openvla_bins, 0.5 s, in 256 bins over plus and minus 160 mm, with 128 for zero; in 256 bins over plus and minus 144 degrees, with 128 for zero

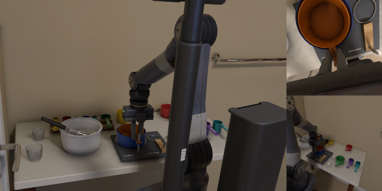R -26 156 1226, -7 94 34, 95 -5 31, 15. Base. Camera 1491, 7 -94 -35

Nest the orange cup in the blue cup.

128 128 128 128 128 128 70 128 128 128
